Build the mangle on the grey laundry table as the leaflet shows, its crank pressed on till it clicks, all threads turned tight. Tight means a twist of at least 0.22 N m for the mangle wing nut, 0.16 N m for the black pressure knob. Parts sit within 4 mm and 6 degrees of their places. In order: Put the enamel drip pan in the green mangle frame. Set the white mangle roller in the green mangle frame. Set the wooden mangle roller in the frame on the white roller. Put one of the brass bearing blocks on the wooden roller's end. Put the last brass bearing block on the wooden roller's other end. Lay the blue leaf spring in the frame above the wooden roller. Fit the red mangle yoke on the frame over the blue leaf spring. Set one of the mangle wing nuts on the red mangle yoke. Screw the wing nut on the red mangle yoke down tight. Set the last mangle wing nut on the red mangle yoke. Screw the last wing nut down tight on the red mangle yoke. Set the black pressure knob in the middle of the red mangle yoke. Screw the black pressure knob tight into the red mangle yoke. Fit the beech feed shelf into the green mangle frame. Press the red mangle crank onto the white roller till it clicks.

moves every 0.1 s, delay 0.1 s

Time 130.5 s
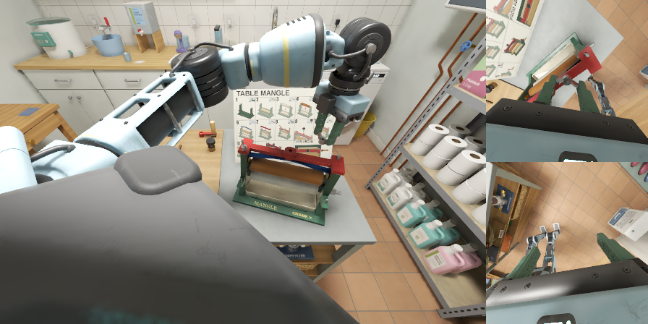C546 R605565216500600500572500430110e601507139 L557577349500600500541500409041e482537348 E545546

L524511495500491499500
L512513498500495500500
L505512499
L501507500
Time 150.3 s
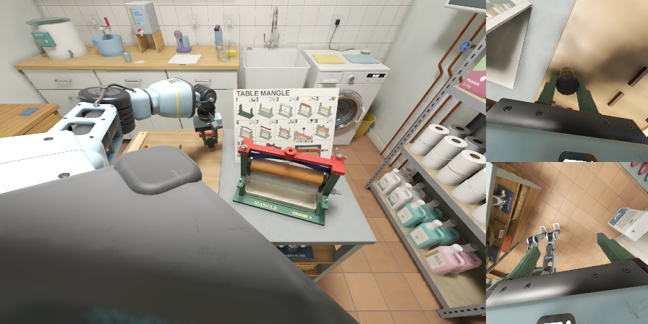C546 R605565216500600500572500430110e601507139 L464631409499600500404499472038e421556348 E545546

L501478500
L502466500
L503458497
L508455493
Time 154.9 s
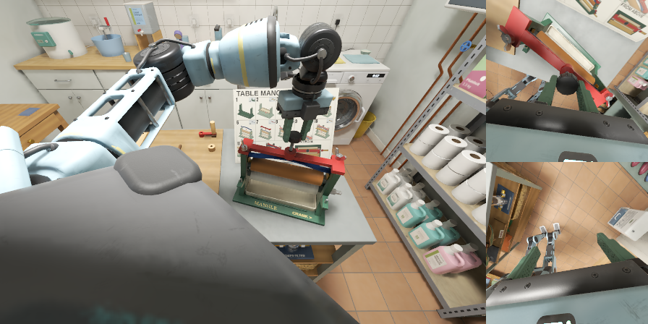C546 R605565216500600500572500430110e601507139 L535579351499600500598501519038e459537353 E545546

L499506500
L499505500
L500505500
L500505500
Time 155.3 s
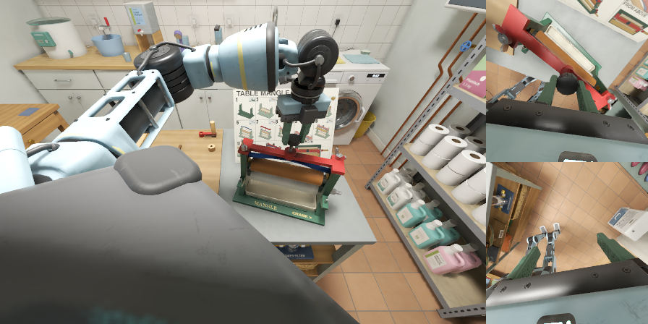C546 R605565216500600500572500430110e601507139 L535581351499600500598500519038e459538353 E545546

L500505500
L500505500
L500506500
L500505500
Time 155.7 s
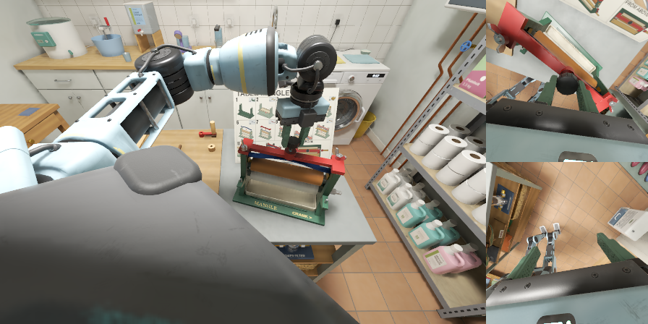C546 R605565216500600500572500430110e601507139 L535583351499600500598501519038e459539353 E545546

L500503499
L500500500
hold
hold
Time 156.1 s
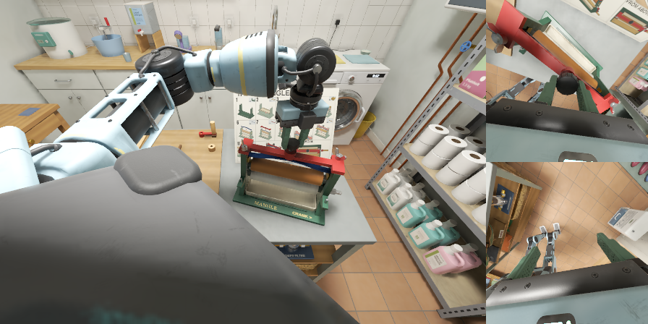C546 R605565216500600500572500430110e601507139 L535584351499600500598500519038e459540354 E545546

hold
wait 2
L500500501500522500506
L499500501500544499500
L499500501499552499500
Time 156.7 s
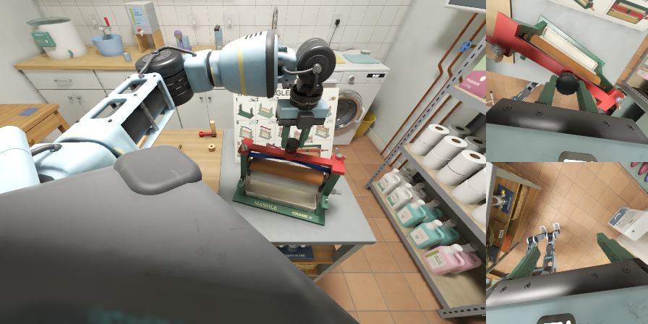C546 R605565216500600500572500430110e601507139 L535584351500600501600501497038e459540354 E545546

L499500501499552499500
L499500501499552499500
L499500501500553498500e497499500
L499500501499554498500
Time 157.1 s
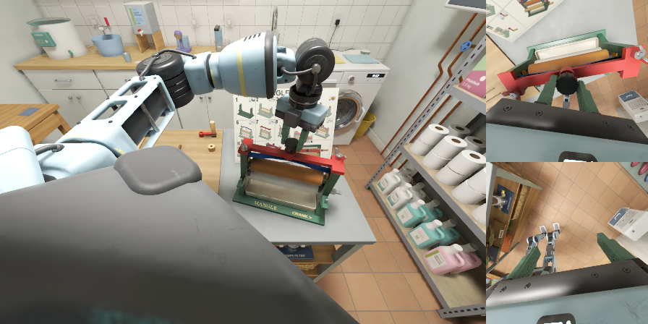C546 R605565216500600500572500430110e601507139 L535584351500600500568501427038e458541354 E545546

L499500501499554499500
L499500501499553499500
L500500502499553499500
L500500502498553499500
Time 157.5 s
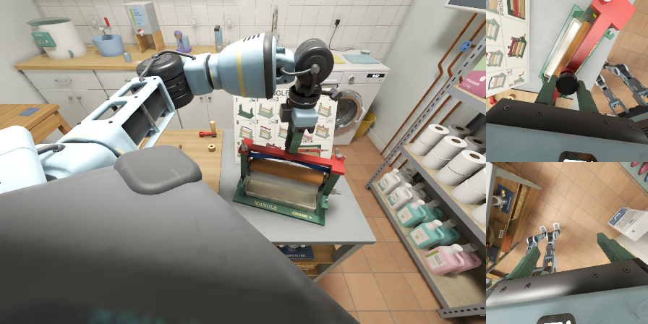C546 R605565216500600500572500430110e601507139 L535585351500600500494500400038e458542354 E545546

L500500502498553499500e499500500
L500500502499552499500
L500500502499552499500
L500500502499553499500
